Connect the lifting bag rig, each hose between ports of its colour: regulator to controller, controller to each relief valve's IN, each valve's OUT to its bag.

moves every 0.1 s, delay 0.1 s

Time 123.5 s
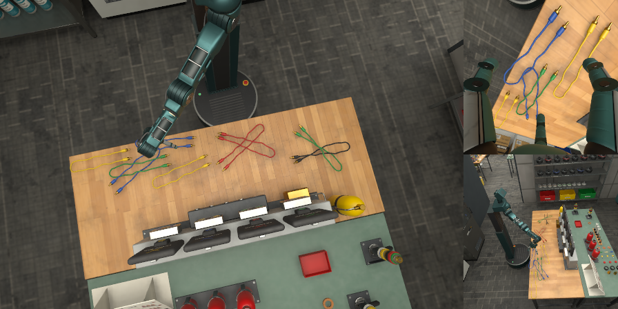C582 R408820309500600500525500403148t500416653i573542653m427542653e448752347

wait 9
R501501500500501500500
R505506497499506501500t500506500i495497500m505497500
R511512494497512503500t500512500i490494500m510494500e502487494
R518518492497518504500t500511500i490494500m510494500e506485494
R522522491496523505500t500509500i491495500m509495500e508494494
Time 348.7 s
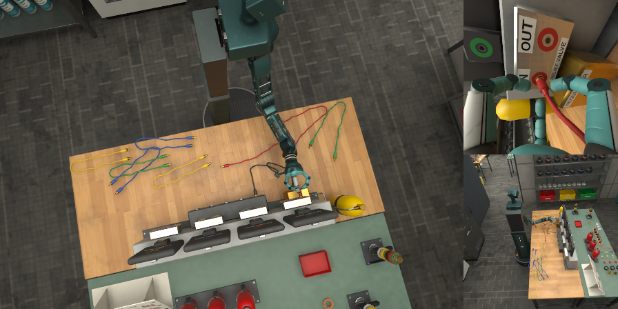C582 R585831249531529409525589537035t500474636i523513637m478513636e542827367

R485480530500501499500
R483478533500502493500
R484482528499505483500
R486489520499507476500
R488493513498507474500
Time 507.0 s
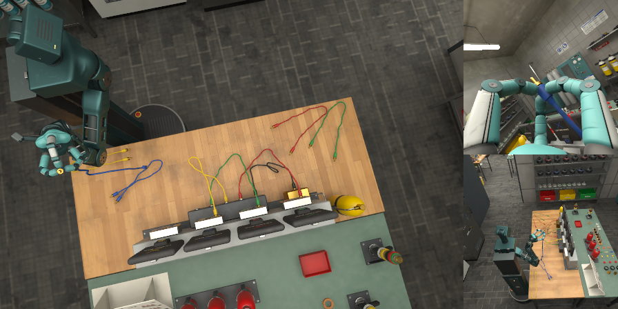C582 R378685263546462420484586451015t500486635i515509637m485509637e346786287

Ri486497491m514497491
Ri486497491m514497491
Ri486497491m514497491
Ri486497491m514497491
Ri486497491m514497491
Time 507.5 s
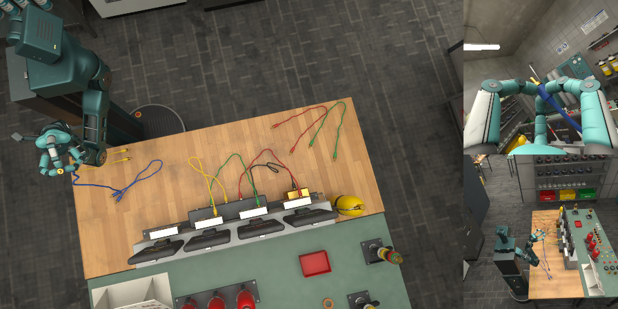C582 R378685263546462420484586451015t500486635i515509637m485509637e346786287

Ri486497491m514497491
Ri486497491m514497491
Ri486497491m514497491
Ri486497491m514497491
Ri486497491m514497491
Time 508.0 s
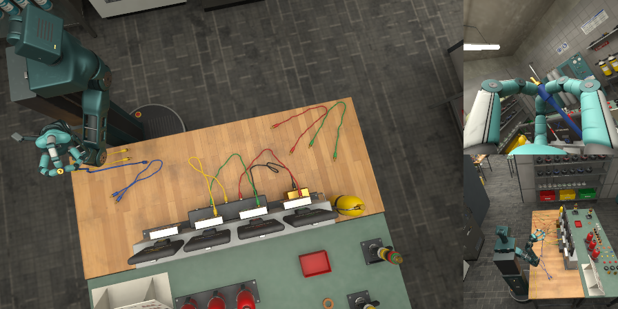C582 R378685263546462420484586451015t500486635i515509637m485509637e346786287

Ri486497491m514497491
Ri486497491m514497491
Ri486497491m514497491
Ri486497491m514497491
Ri486497491m514497491
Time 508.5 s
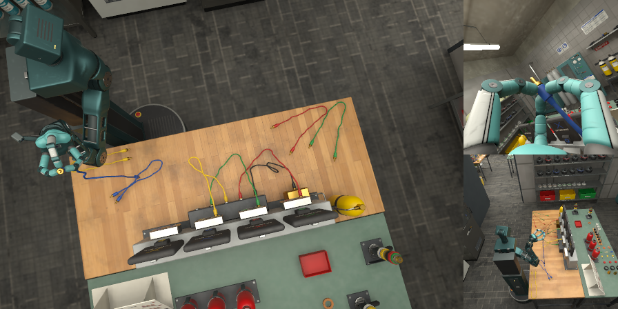C582 R378685263546462420484586451015t500486635i515509637m485509637e346786287

Ri486497491m514497491
Rt500500499i486497491m514497491
Ri486497491m514497491
Ri486497491m514497491
Ri486497491m514497491
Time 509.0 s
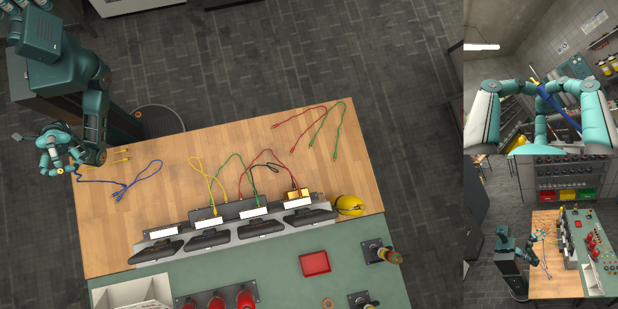C582 R378685263546462420484586451016t500486634i515509636m485508637e346786287

Rt500500501i486497492m514497492
Ri486497492m514497492
Ri486497492m514497492
Ri486497491m514497491
Ri486497491m514497491
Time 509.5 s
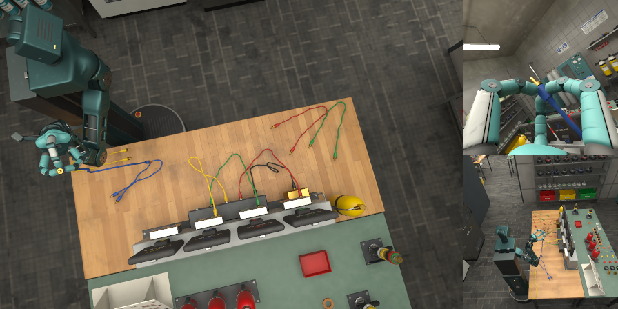C582 R378685263546462420484586451016t500486634i515509636m485508637e346786287

Ri486497491m514497491
Ri486497491m514497491
Ri486497491m514497491
Ri486497491m514497491
Ri486497491m514497491
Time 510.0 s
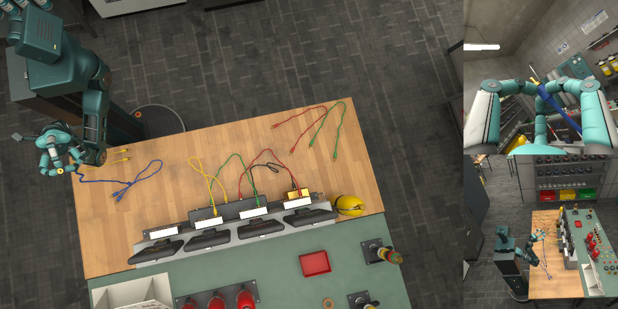C582 R378685263546462420484586451016t500486634i515509636m485508637e346786287

Ri486497491m514497491
Ri486497491m514497491
Ri486497491m514497491
Ri486497491m514497491
Ri486497491m514497491
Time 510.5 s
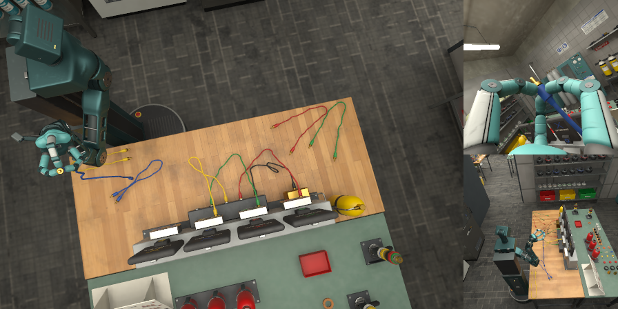C582 R378685263546462420484586451016t500486634i515509636m485508637e346786287

Ri486497491m514497491
Ri486497491m514497491
Ri486497491m514497491
Ri486497491m514497491
Ri486497491m514497491
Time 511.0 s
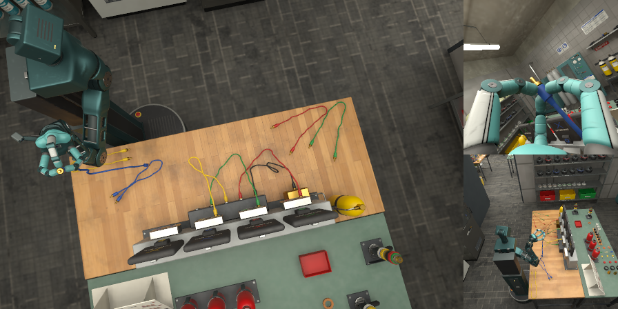C582 R378685263546462420484586451016t500486634i515509636m485508637e346786287

Ri486497491m514497491
Ri486497491m514497491
Ri486497491m514497491
Ri486497491m514497491
Ri486497491m514497491
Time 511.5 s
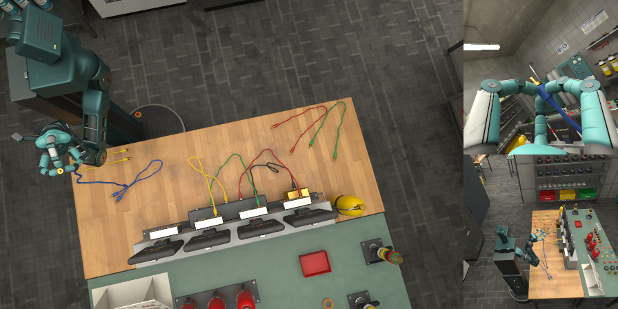C582 R378685263546462420484586451016t500486634i515509636m485508637e346786287

Ri486497491m514497491
Ri486497491m514497491
Ri486497491m514497491
Ri486497491m514497491
Ri486497491m514497491
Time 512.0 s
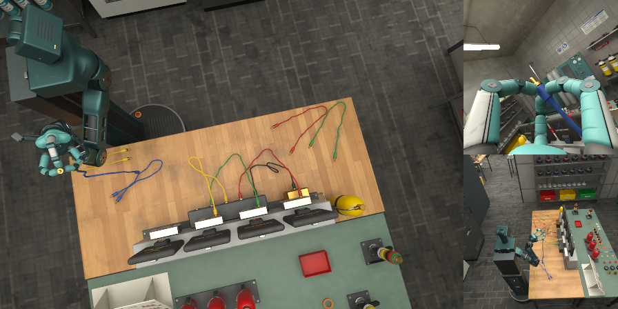C582 R378685263546462420484586451016t500486634i515509636m485508637e346786287

Ri486497491m514497491
Ri486497491m514497491
Ri486497491m514497491
Ri486497491m514497491
Ri486497491m514497491
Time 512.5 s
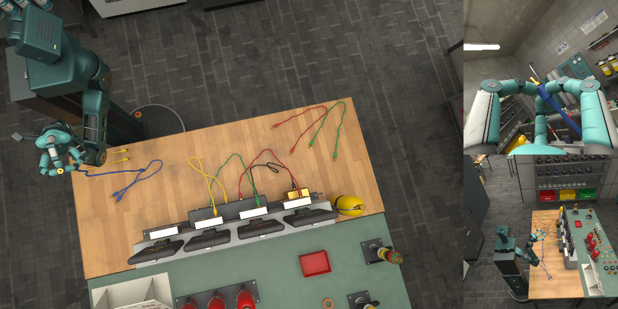C582 R378685263546462420484586451016t500486634i515509636m485508637e346786287

Ri486497491m514497491
Ri486497491m514497491
Ri486497491m514497491
Ri486497491m514497491
Ri486497491m514497491
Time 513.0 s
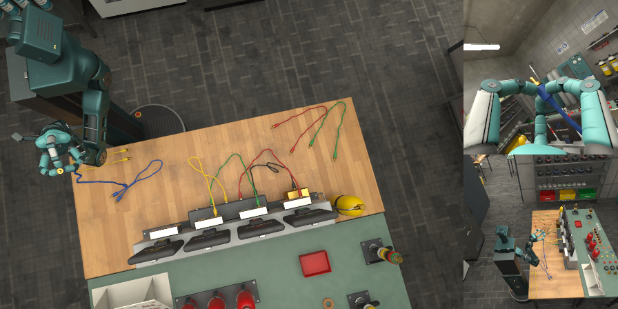C582 R378685263546462420484586451016t500486634i515509636m485508637e346786287

Ri486497491m514497491
Ri486497491m514497491
Ri486497491m514497491
Ri486497492m514497491
Ri486497492m514497491
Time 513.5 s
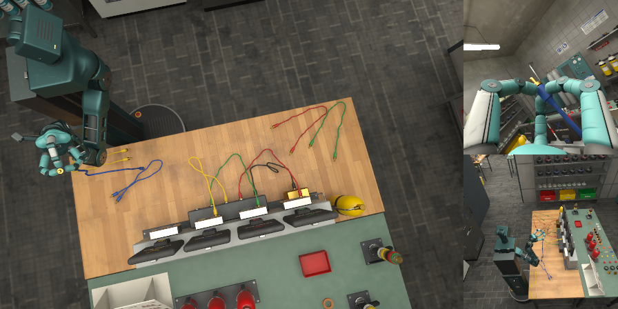C582 R378685263546462420484586451016t500486634i515509636m485508637e346786287

Ri486497492m514497491
Ri486497491m514497491
Ri486497491m514497491
Ri486497492m514497491
Ri486497492m514497491
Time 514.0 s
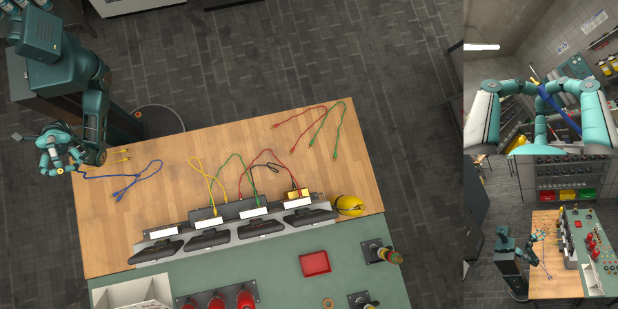C582 R378685263546462420484586451016t500486634i515509636m485508637e346786287

Ri486497492m514497491
Ri486497491m514497491
Ri486497491m514497491
Ri486497491m514497491
Ri486498492m514497491
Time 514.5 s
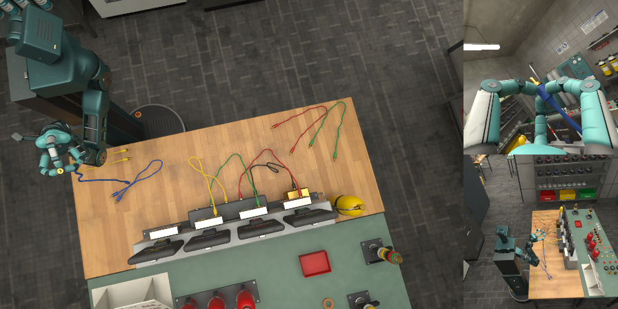C582 R378685263546462420484586451016t500486634i515509637m485508637e346786287

Ri486498492m514497491
Ri486498492m514497492
Ri486497492m514497492
Ri486497491m514497491
Ri486498492m514497491
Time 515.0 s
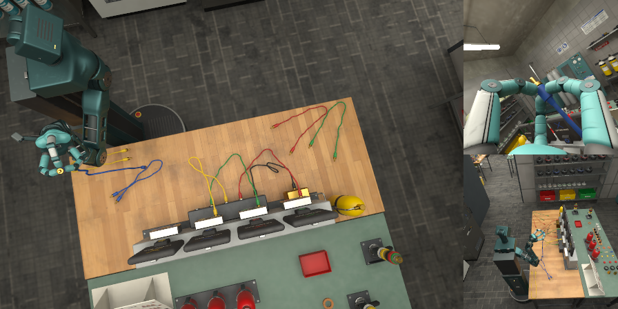C582 R378685263546462420484586451016t500486634i515509637m485508637e346786287

Ri486498492m514497491
Ri486498492m514497491
R500500499t500501500i484496490m516496490
R503500489503499498500t500503498i482495488m518495487
R507502475507498496500i482495488m518495487
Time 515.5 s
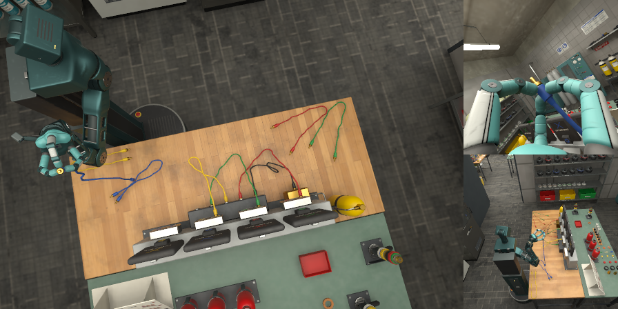C582 R378685262546462420484586451016t500486634i515509637m485508637e346786287

R513507461510497495500i482495488m517496488
R518513451513496494500t500502500i483496489m517496489
R524523452512496494500i483496488m517496488
R527534462510497495500i482496488m517496488
R522546477508500496500t500501500i482495488m517496488
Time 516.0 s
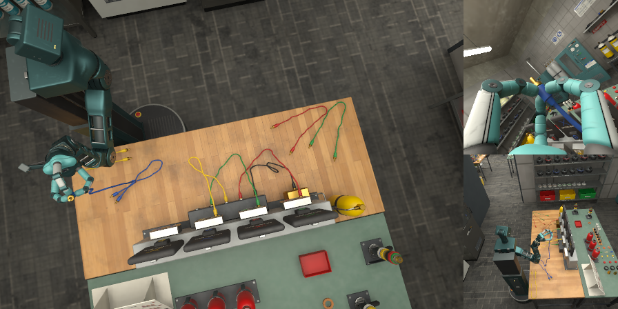C582 R386691242548473417496594467014t500487633i515508636m485508637e357789287

R514555490506502497500i482496488m517496488
R508559500505503499500i482496488m517496488
R505559505504503499500i482496488m517496488
R506560509505503499500t500500501i482496488m518496488
R509559511506502500500i482496488m518496488
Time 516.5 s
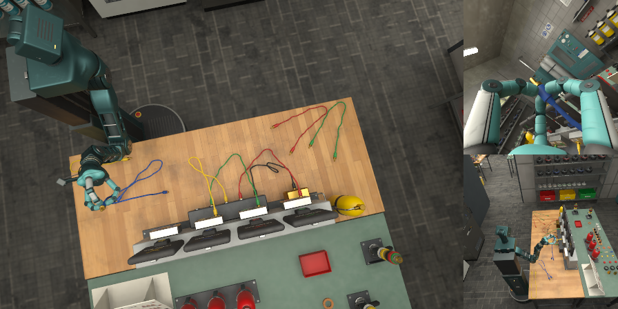C582 R393721236545481413500598478014t500487633i515508637m485508637e366811305

R513557513506501500500i482496488m518496488
R515557515507500499500i483496488m518496488
R517556517508499499500i483496488m518496488
R518555519508498499500i483496488m518496488
R519554520508497500500i483496488m518496488
